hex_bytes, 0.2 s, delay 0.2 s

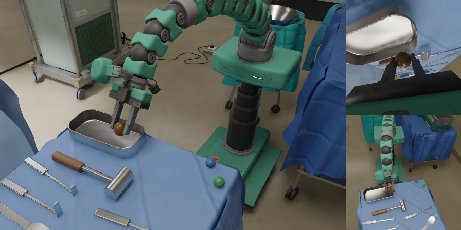R -146 519 620, -31 81 -49, 84 0 -54, 37. Camera 1465, 0 61 80, 100 0 0

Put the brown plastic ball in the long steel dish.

8B56E78DF800800800C03
